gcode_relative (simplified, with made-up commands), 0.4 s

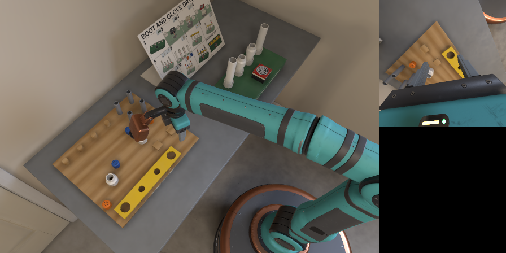R 552 186 164, 0 -1 -100, -98 18 0, 70. Base. Camera 156 432 989, 40 -30 -87, -60 -80 0

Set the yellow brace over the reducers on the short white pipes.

G91 G1 X-24.5 Y84.7 Z-34.2 A0.0 B0.3 C13.0 S70.4
